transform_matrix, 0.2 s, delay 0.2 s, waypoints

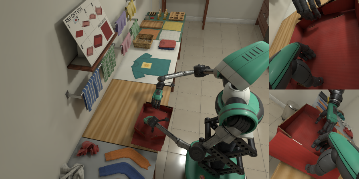R 528 -105 49, 1 16 -99, 7 98 16, 49, tips 14 12 124, 21 76 125, 4 76 125, -12 77 122, -28 78 109. L 550 93 17, 1 0 -100, -44 90 -1, 61, tips 13 -6 124, 20 -81 125, 4 -83 125, -12 -85 122, -27 -83 111. Base. Camera 360 1026 1303, 22 -70 -68, -97 -26 -6
right matrix: -0.997 0.071 0.011 0.528 0.071 0.985 0.160 -0.105 0.001 0.160 -0.987 0.049; gripper: 0.049; thumb: 0.014 0.012 0.124; index: 0.021 0.076 0.125; middle: 0.004 0.076 0.125; ring: -0.012 0.077 0.122; little: -0.028 0.078 0.109
left matrix: -0.900 -0.437 0.014 0.550 -0.437 0.900 0.001 0.093 -0.013 -0.005 -1.000 0.017; gripper: 0.061; thumb: 0.013 -0.006 0.124; index: 0.020 -0.081 0.125; middle: 0.004 -0.083 0.125; ring: -0.012 -0.085 0.122; little: -0.027 -0.083 0.111
base: 0.000 0.000 0.000

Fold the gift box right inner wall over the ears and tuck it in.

right matrix: -0.997 0.080 0.012 0.529 0.081 0.978 0.195 -0.114 0.004 0.195 -0.981 0.076; gripper: 0.037; thumb: 0.015 0.019 0.124; index: 0.021 0.073 0.125; middle: 0.004 0.073 0.125; ring: -0.012 0.073 0.122; little: -0.028 0.074 0.109
left matrix: -0.896 -0.445 0.002 0.548 -0.445 0.896 0.003 0.094 -0.003 0.002 -1.000 0.001; gripper: 0.057; thumb: 0.015 -0.012 0.125; index: 0.021 -0.085 0.126; middle: 0.004 -0.085 0.126; little: -0.027 -0.087 0.109
base: 0.000 0.000 -0.001
